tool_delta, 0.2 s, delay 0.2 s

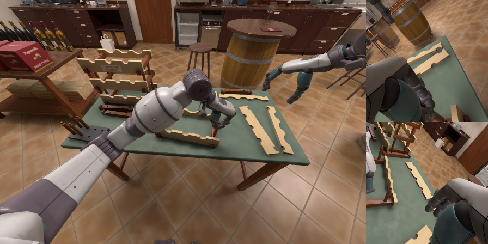R 400 318 426, 0 100 0, -57 -1 82, 84, tips 21 5 153, 30 110 155, 6 110 154. L 169 456 363, 3 100 3, -99 3 -12, 0, tips 22 -45 152, 30 -61 153, 5 -71 154. Base. Head 5 50. Camera 593, 0 77 64, 100 0 0

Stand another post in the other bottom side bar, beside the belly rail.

R500500500500500500501t500500500i500500500m500500500 L502501507500500500499t499489496i500503499m502510496 B500500500 E500500
